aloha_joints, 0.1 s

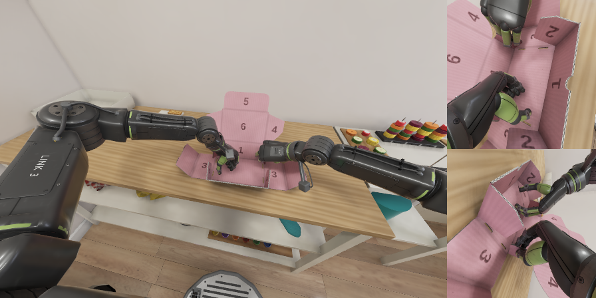R joints 81 48 -91 107 69 -35 -35, 539 -100 54, 62 -1 -79, 3 100 0, 0, tips 13 40 123, 25 53 125, 7 53 124, -10 43 56, -22 42 51. L joints 98 30 -109 98 85 -51 24, 485 56 22, -14 15 -98, -67 71 21, 41, tips 15 -19 124, 21 -74 125, 4 -75 125, -12 -76 122, -28 -78 109. Torso joints 382. Base. Head 8 43. Camera 101 11 497, 72 10 -68, 14 -99 0
[1.713, 0.522, -1.909, 1.707, 1.484, -0.883, 0.419, 0.42, 0.015, -0.019, 0.124, 0.021, -0.074, 0.125, 0.004, -0.075, 0.125, -0.012, -0.076, 0.122, -0.028, -0.078, 0.109, 1.418, 0.843, -1.581, 1.872, 1.200, -0.611, -0.607, 0.00, 0.013, 0.040, 0.123, 0.025, 0.053, 0.125, 0.007, 0.053, 0.124, -0.010, 0.043, 0.056, -0.022, 0.042, 0.051, 0.382, 0.000, 0.000, 0.000, 0.138, 0.750]

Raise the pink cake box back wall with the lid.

[1.696, 0.505, -1.927, 1.690, 1.483, -0.894, 0.417, 0.55, 0.015, -0.019, 0.124, 0.021, -0.097, 0.126, 0.004, -0.077, 0.126, -0.013, -0.076, 0.122, -0.028, -0.077, 0.109, 1.383, 0.856, -1.582, 1.910, 1.107, -0.595, -0.547, 0.00, 0.020, 0.057, 0.116, 0.022, 0.044, 0.121, 0.006, 0.048, 0.121, -0.010, 0.043, 0.056, -0.021, 0.042, 0.051, 0.382, 0.000, 0.000, 0.000, 0.137, 0.750]
